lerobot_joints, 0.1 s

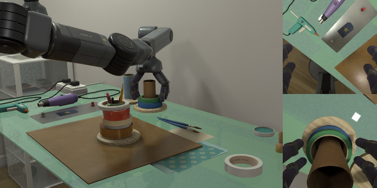R joints 63 41 -38 43 -128 95 90, 755 -475 55, 0 0 -100, 17 99 0, 107, tips 22 -63 176, 22 63 176, -22 64 176, -22 -63 176. L joints 105 21 -91 74 -77 98 -36, 616 -32 297, 0 0 -100, 0 -100 0, 151, tips 22 88 176, 22 -88 176, -22 -88 176, -22 88 176. Torso joints 546. Camera -786 -732 457, 95 18 -24, 18 -98 -3
{"right_j1.pos": 62.9, "right_j2.pos": 40.8, "right_j3.pos": -38.4, "right_j4.pos": 42.5, "right_j5.pos": -127.7, "right_j6.pos": 95.3, "right_j7.pos": 90.5, "right_grip.pos": 71, "right_thumb_x.pos": 22.5, "right_thumb_y.pos": -63.4, "right_thumb_z.pos": 176.1, "right_index_x.pos": 22.1, "right_index_y.pos": 63.0, "right_index_z.pos": 176.0, "right_middle_x.pos": -22.1, "right_middle_y.pos": 63.5, "right_middle_z.pos": 176.1, "right_ring_x.pos": -22.1, "right_ring_y.pos": -63.1, "right_ring_z.pos": 175.9, "left_j1.pos": 105.5, "left_j2.pos": 20.6, "left_j3.pos": -91.3, "left_j4.pos": 73.7, "left_j5.pos": -77.2, "left_j6.pos": 98.0, "left_j7.pos": -36.1, "left_grip.pos": 100, "left_thumb_x.pos": 22.1, "left_thumb_y.pos": 87.6, "left_thumb_z.pos": 175.9, "left_index_x.pos": 22.1, "left_index_y.pos": -87.6, "left_index_z.pos": 175.9, "left_middle_x.pos": -22.1, "left_middle_y.pos": -87.6, "left_middle_z.pos": 175.9, "left_ring_x.pos": -22.1, "left_ring_y.pos": 87.7, "left_ring_z.pos": 175.9, "t1.pos": 545.9}

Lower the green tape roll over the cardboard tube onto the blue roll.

{"right_j1.pos": 63.1, "right_j2.pos": 40.9, "right_j3.pos": -38.4, "right_j4.pos": 42.7, "right_j5.pos": -127.7, "right_j6.pos": 95.6, "right_j7.pos": 90.5, "right_grip.pos": 71, "right_thumb_x.pos": 22.5, "right_thumb_y.pos": -64.2, "right_thumb_z.pos": 176.1, "right_index_x.pos": 22.1, "right_index_y.pos": 63.2, "right_index_z.pos": 175.9, "right_middle_x.pos": -22.1, "right_middle_y.pos": 64.0, "right_middle_z.pos": 176.1, "right_ring_x.pos": -22.1, "right_ring_y.pos": -64.3, "right_ring_z.pos": 175.9, "left_j1.pos": 105.5, "left_j2.pos": 20.6, "left_j3.pos": -91.3, "left_j4.pos": 73.7, "left_j5.pos": -77.2, "left_j6.pos": 98.0, "left_j7.pos": -36.1, "left_grip.pos": 100, "left_thumb_x.pos": 22.1, "left_thumb_y.pos": 87.6, "left_thumb_z.pos": 175.9, "left_index_x.pos": 22.1, "left_index_y.pos": -87.6, "left_index_z.pos": 175.9, "left_middle_x.pos": -22.1, "left_middle_y.pos": -87.6, "left_middle_z.pos": 175.9, "left_ring_x.pos": -22.1, "left_ring_y.pos": 87.7, "left_ring_z.pos": 175.9, "t1.pos": 546.0}
